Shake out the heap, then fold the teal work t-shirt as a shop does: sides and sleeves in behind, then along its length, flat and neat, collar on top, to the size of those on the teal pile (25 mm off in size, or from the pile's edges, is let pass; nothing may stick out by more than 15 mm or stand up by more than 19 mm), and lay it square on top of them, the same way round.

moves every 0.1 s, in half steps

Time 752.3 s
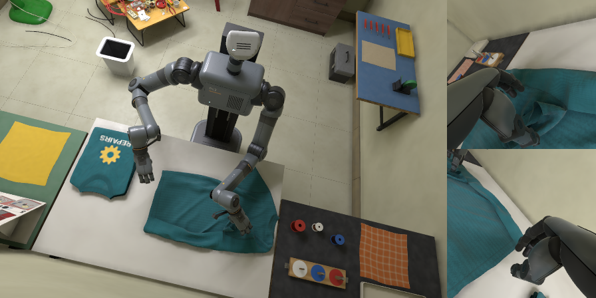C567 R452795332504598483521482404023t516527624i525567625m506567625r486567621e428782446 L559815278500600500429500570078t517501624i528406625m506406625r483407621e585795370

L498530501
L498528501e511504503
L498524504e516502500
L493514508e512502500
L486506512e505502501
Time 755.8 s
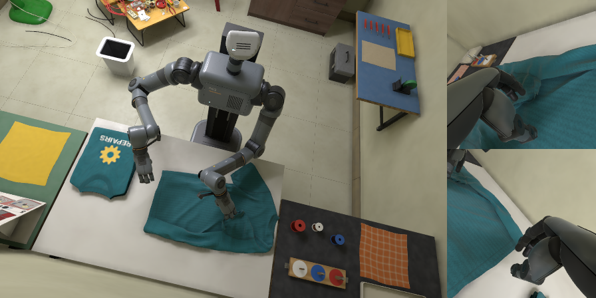C567 R452795332504598483521482404023t516527624i525567625m506567625r486567621e428782446 L542812295501600499440501580057t517491624i527417625m506418625r484417621e583799376

L553482467497536499500t500490500i499512500m500512500r501512500e572500489
L550484467497536499500t500491500i499511500m500505500r501510500e568498493
L549484469497536499500t500491500i499506500m500505500e561498497
L548488470497536499500t500498499i500503499
L548490470497536499500t501485496i499510497m500508498
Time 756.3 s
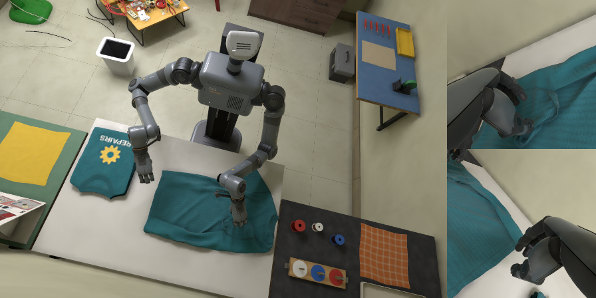C567 R452795332504598483521482404023t516527624i525567625m506567625r486567621e428783446 L556808286501600497471504596033t517479623i526430624m506429625r485429621e601798374

L546492471497536499500t500498500i500501500m500501500
L544494472497536499500t501490498i500504499m500502499
L542496473497536499500t500505502i500495502m500498501
L543498475498534497500t500504501i500496501
L541498474498534492500
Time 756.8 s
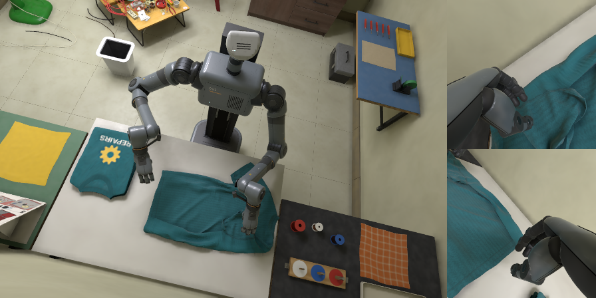C567 R452795332504598483521482404023t516527624i525567625m506567625r486567621e428783446 L568807279502600494506505600029t517476623i526430625m506430625r485429621e614796375

L539500475498536492500
L537502476498534492500
L538504478498534492500
L538504478498534492500
L536506479499534491500
